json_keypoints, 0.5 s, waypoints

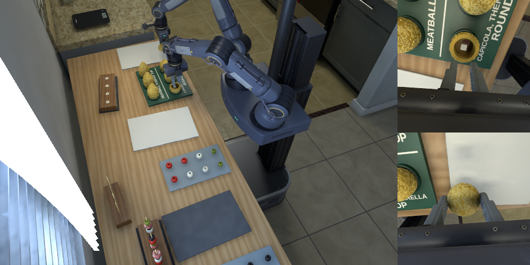R 356 -534 83, 0 0 -100, -1 -100 0, 55. L 386 -213 92, 0 0 -100, -99 -11 0, 22. Base. Camera 721 953 1191, -23 -58 -78, -93 37 0
{"right": {"points": [355.6, -533.8, 203.1, 356.4, -496.5, 83.1, 355.6, -571.3, 83.1]}, "left": {"points": [386.2, -212.5, 212.4, 365.2, -215.2, 92.4, 406.7, -210.4, 92.3]}, "base": [0.0, 0.0, 0.000]}

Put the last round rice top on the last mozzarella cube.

{"right": {"points": [375.6, -351.4, 242.7, 376.2, -314.8, 122.7, 375.5, -388.0, 122.7]}, "left": {"points": [369.8, -78.0, 261.2, 352.3, -88.2, 141.1, 388.6, -67.6, 141.3]}, "base": [0.0, -0.2, 0.000]}
